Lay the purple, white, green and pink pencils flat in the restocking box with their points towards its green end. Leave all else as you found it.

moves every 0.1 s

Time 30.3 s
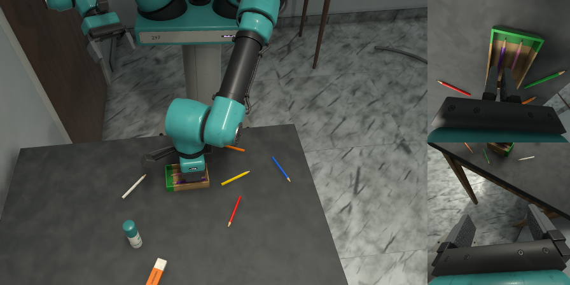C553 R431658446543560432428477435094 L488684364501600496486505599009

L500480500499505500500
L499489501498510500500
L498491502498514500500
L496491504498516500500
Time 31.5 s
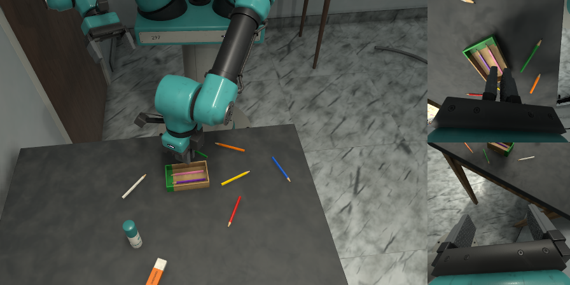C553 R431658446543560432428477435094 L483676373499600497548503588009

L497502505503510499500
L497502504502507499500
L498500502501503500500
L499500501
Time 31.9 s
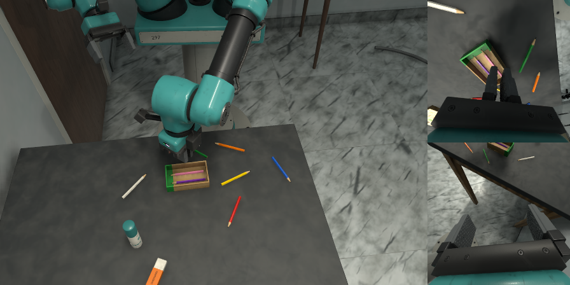C553 R431658446543560432428477435094 L482677374500600500556500583009

hold
L500500500500500500500
L501500501500500500517
L506502508
L511504517
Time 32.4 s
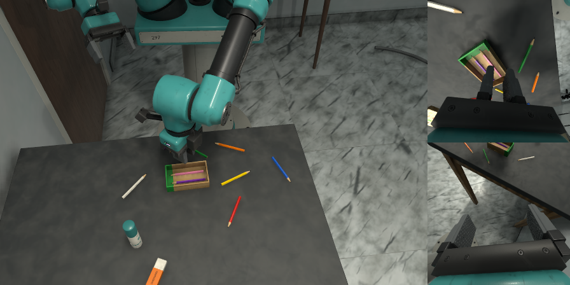C553 R431658446543560432428477435094 L483677375500600500556500583024

L515507523
L516510525
L514515520
L509518514
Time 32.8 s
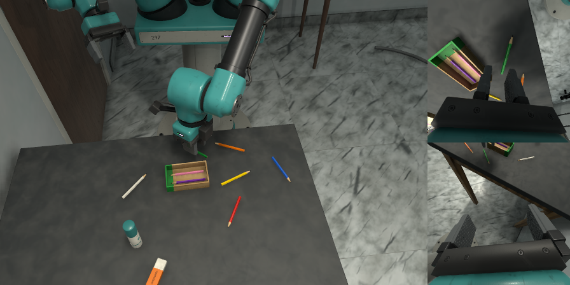C553 R431658446543560432428477435094 L489682385500600500556500583026

L505518507
L502517503
L500515501
L500511500
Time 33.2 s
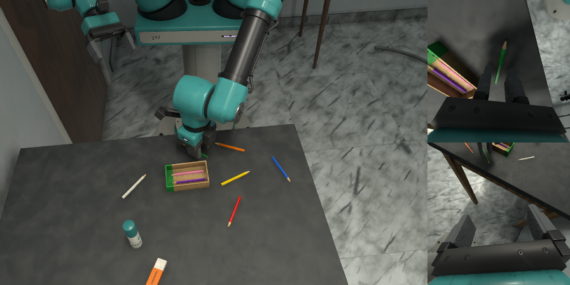C553 R431658446543560432428477435094 L490689387500600500556500583026

L500508500500501500500
L500505500
L500502500
hold
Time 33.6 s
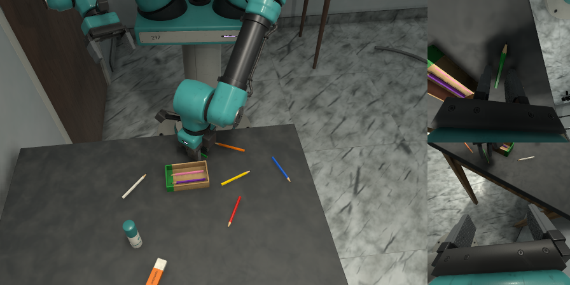C553 R431658446543560432428477435094 L490692387500600500556500583026

hold
L500500500500500500474
hold
hold
hold
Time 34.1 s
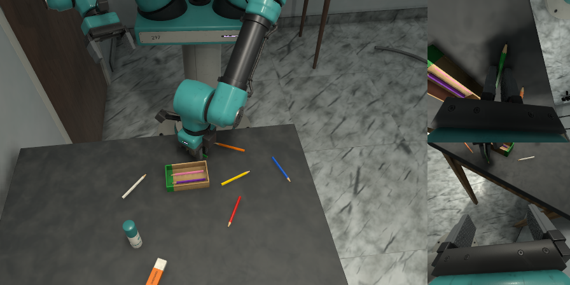C553 R431658446543560432428477435094 L490692387500600500556500583008

hold
hold
L500499500
L500493500
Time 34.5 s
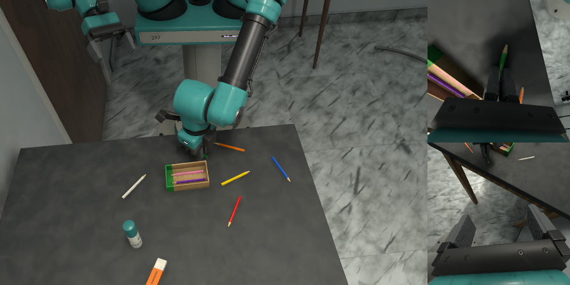C553 R431658446543560432428477435094 L490691387500600500556500583006

L500487499500499500500
L499484498499494500500
L499484498499489501500
L498483496498486501500
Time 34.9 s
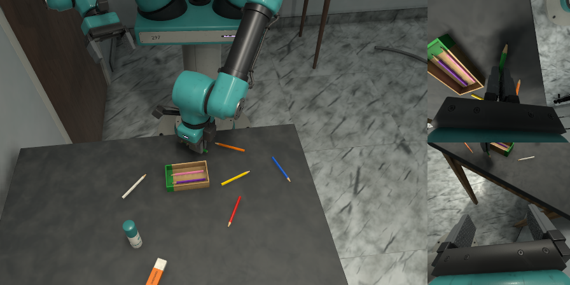C553 R431658446543560432428477435094 L490684386499600499547501589006

L497482492498485501500
L495484489498484501500
L494486487498484501500
L493489486499484500500
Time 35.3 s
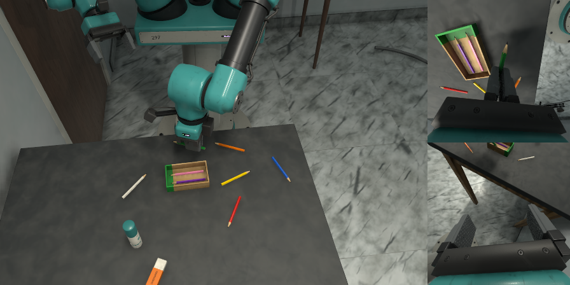C553 R431658446543560432428477435094 L488678381499600496524505597006

L493492485500484500500
L493495484501484500500
L494497485502485500500
L494499486502486500500
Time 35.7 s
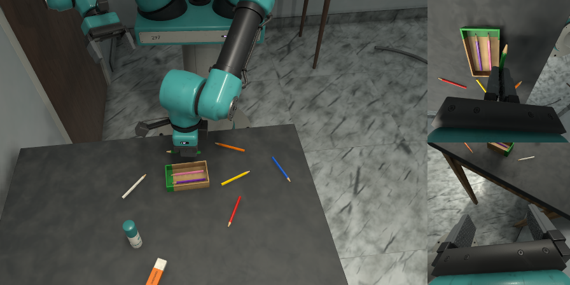C553 R431658446543560432428477435094 L485675375499600498500502600006

L494501487502487500500
L495502490502490500500
L497502493501493500500
L498501497
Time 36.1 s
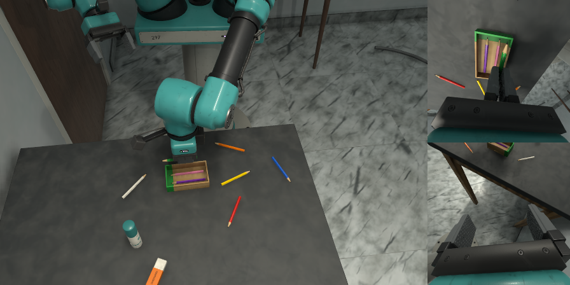C553 R431658446543560432428477435094 L483676371500600500486500599006

L499501499500499499500
hold
L500500500500500500500
L501500500500500500500
L506503497501500495500
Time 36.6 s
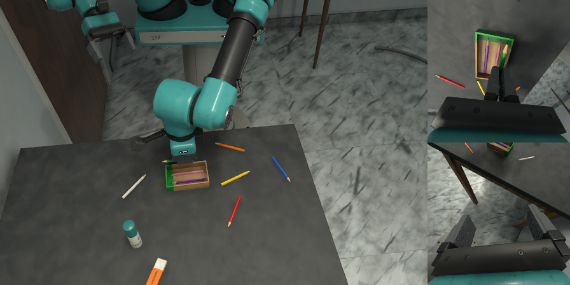C553 R431658446543560432428477435094 L483676371500600500486500599006

L510507493501500490500
L510512493501500488500
L508514496502500488500
L503516499501500492500
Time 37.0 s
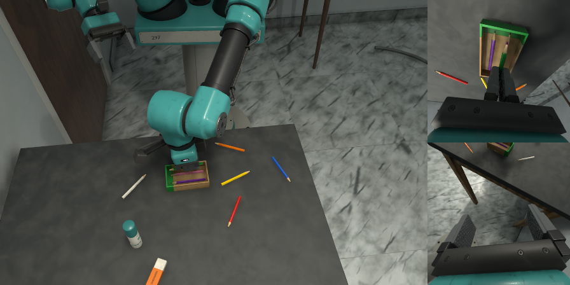C553 R431658446543560432428477435094 L487681368516599503486500599006

L500516499
L501514500
L501511500
L500508500
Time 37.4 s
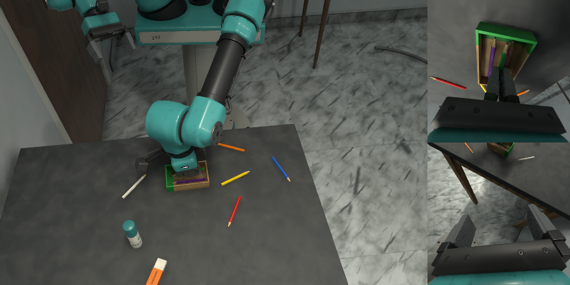C553 R431658446543560432428477435094 L488686368519598503486500599006

L499505500
L500503500
L500501500
hold
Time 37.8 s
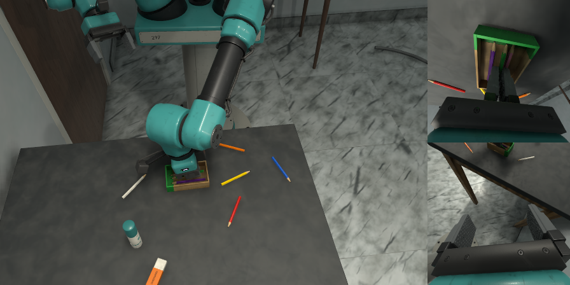C553 R431658446543560432428477435094 L487688368519598503486500599006

hold
L500500500500500500510
L500500500500500500504
L500497500
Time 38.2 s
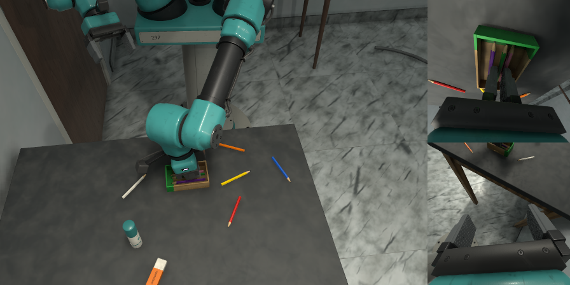C553 R431658446543560432428477435094 L487688368519598503486500599009

L500491500
L500484500
L500478500
L499478499498498502500
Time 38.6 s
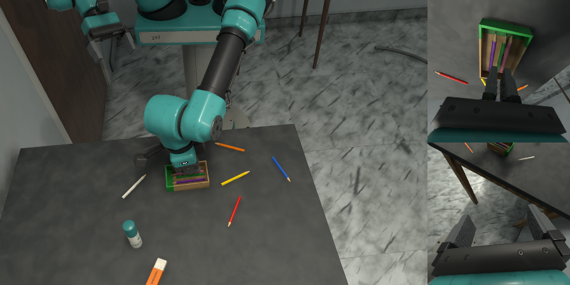C553 R431658446543560432428477435094 L487681368518598502486501599009

L497481498495494505500
L494488496492491507500
L491490494489490508500
L488492493489489509500
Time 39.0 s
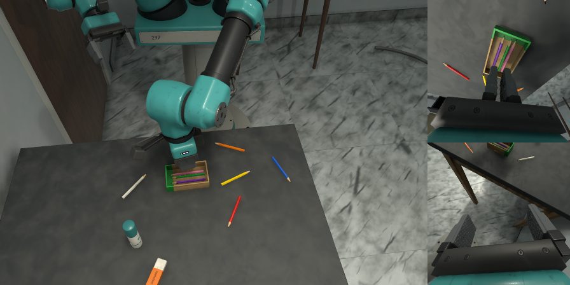C553 R431658446543560432428477435094 L484675366508599490472511595009

L487493492490488510500
L486496492491488510500
L485497492492487510500
L484500492493486510500
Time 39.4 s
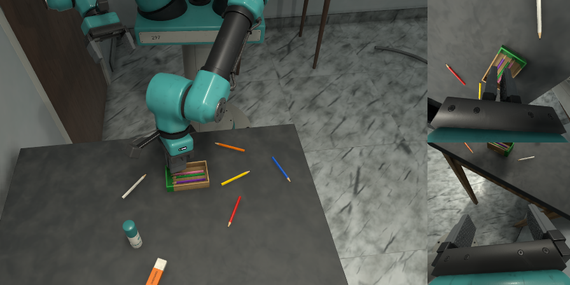C553 R431658446543560432428477435094 L478673362497598478452517586009

L484500491495485510500
L484501492497485510500
L484503492498484510500
L485503492499485509500
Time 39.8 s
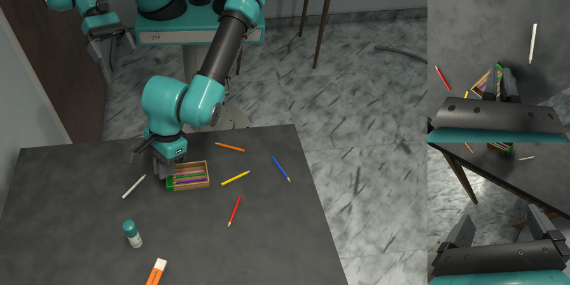C553 R431658446543560432428477435094 L471674359488595472431512571009

L487503493500487508500
L489503495500489506500
L492503496499491505500
L495501497499494504500
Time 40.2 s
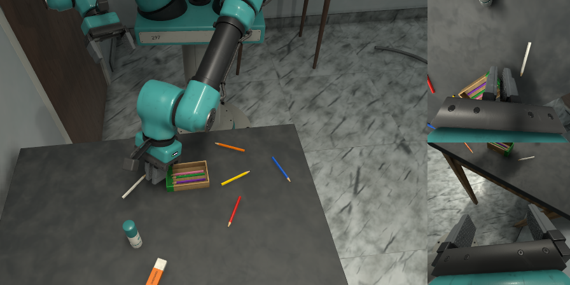C553 R431658446543560432428477435094 L467675357485594470420506560009

hold
L499500500500500500500
hold
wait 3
L500501500
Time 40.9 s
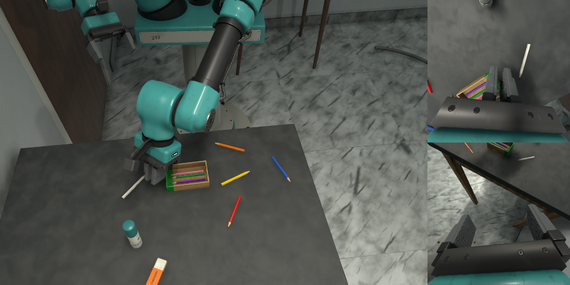C553 R431658446543560432428477435094 L466675356484594469419505558009

hold
hold
hold
L488503500500500500517
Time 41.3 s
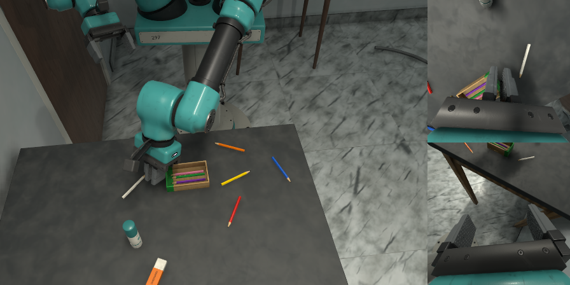C553 R431658446543560432428477435094 L466675356484594469419505558011

L474506499
L464512499
L463516498
L469521500
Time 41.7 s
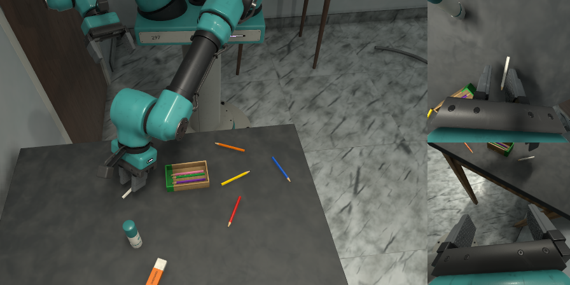C553 R431658446543560432428477435094 L451681356484594470419505559026

L480523500
L490521500
L497514500
L501508499
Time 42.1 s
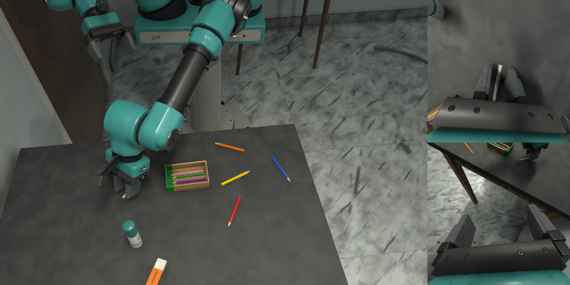C553 R431658446543560432428477435094 L447689356484594470419505558026

L500505500
L500503500
hold
hold
hold
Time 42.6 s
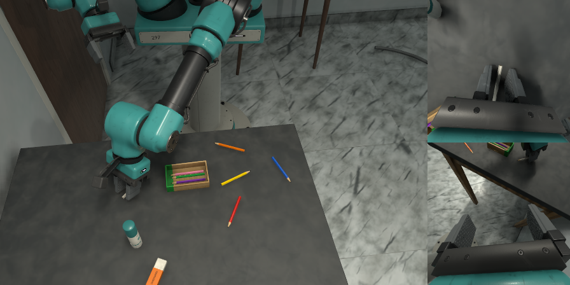C553 R431658446543560432428477435094 L447690356484594469419505558026

L500500500500500500474
hold
hold
hold
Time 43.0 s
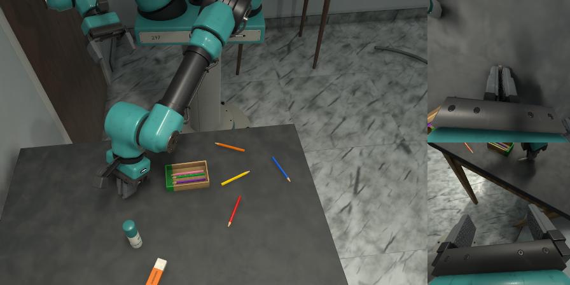C553 R431658446543560432428477435094 L447690356484594469419505558006

hold
hold
L499496500
L499490500
L500486500500497501500
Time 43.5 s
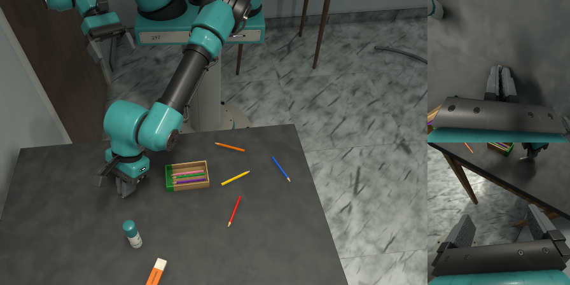C553 R431658446543560432428477435094 L447688356484594469419505558006

L502487500501491502500
L503489500502486504500
L503489500502484505500
L505488501501483506500
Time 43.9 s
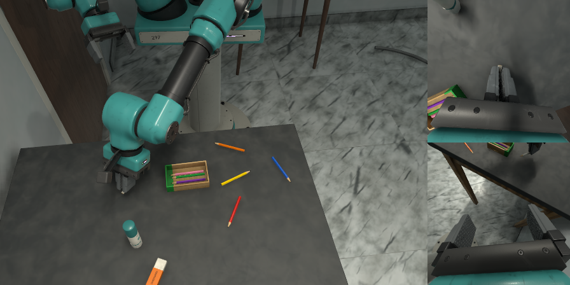C553 R431658446543560432428477435094 L448683356484594469411500545006

L506488501501483506500
L508489501502483506500
L508491502503483506500
L509491502502482506500
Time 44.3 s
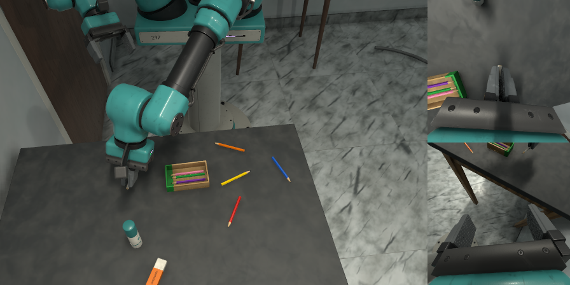C553 R431658446543560432428477435094 L451678356484593467402489517006

L510493502502483505500
L511493502503483505500
L511495502504483505500
L512494502504482504500
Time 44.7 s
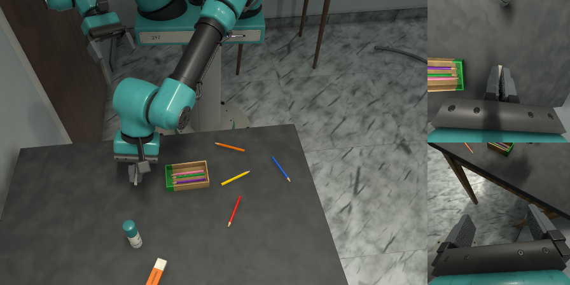C553 R431658446543560432428477435094 L456675357485593466402481490006

L512496503504482503500
L512496503504483503500
L512497503504482502500
L512498503505482501500
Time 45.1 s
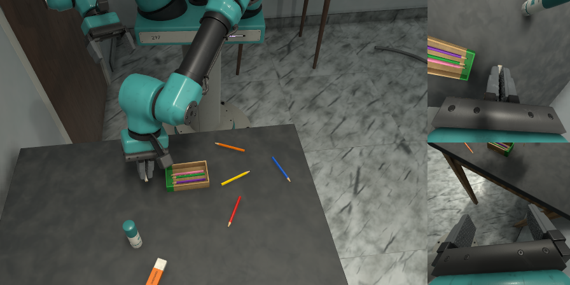C553 R431658446543560432428477435094 L461673359490594469410478463006

L512499503505482500500
L513499503505483500500
L512499504505483499500
L513500503505482498500
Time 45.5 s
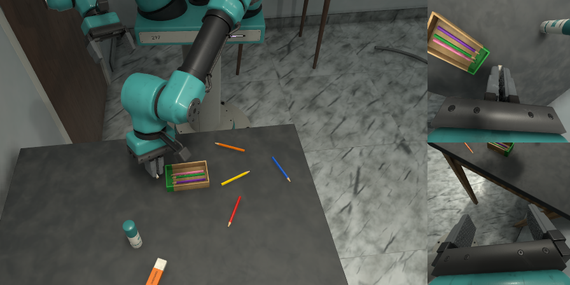C553 R431658446543560432428477435094 L466673360498597474423482439006

L512500503505482497500
L512500503505482497500
L511500504504482496500
L511501504504482496500
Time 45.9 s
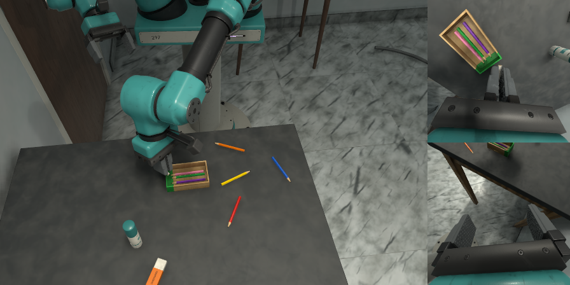C553 R431658446543560432428477435094 L472673362508598482442490419006

L511501503504483496500
L512501503503483495500
L511501503502482494500
L510501503502482494500
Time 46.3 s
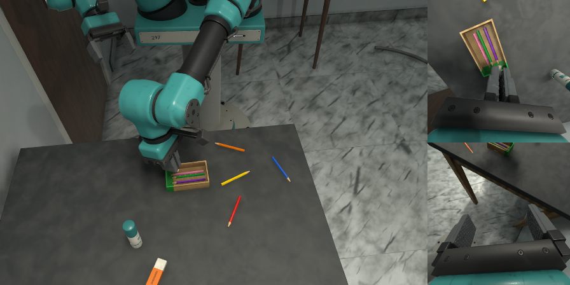C553 R431658446543560432428477435094 L477673363519598490465497406006

L510502503502483495500
L510501503502483495500
L510502504501482494500
L509503503500483494500
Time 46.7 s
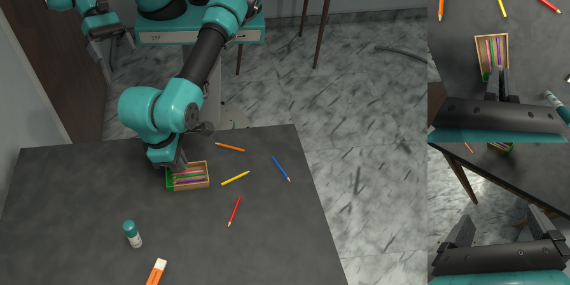C553 R431658446543560432428477435094 L481674364528596499492501400006

L508502502500485495500
L507503502500487496500
L505501502500491497500
L503501501500494498500
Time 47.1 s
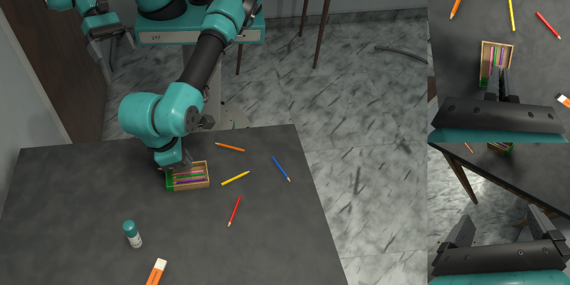C553 R431658446543560432428477435094 L484675365533594504510501401006

hold
hold
hold
L508503501500500496500
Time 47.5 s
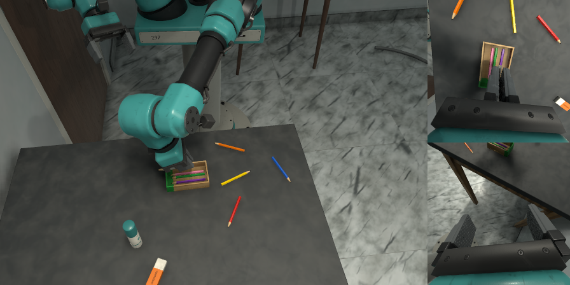C553 R431658446543560432428477435094 L484675365534594505514500401006

L514507502501500491500
L514511502501500490500
L510514502501500490500
L506516501
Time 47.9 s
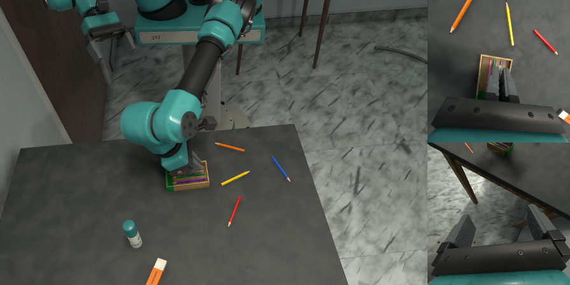C553 R431658446543560432428477435094 L490679366546588506514500401006

L501517500
L500514500
L500512501
L500507500
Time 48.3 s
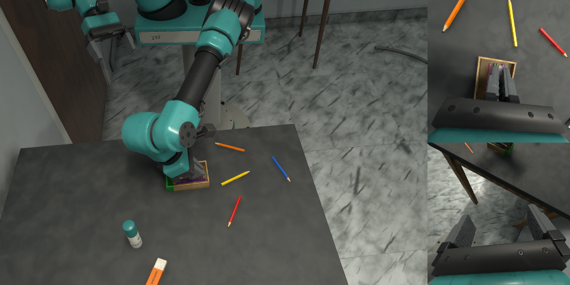C553 R431658446543560432428477435094 L490685366548588507514500401006

L500505500
L500503500
hold
hold
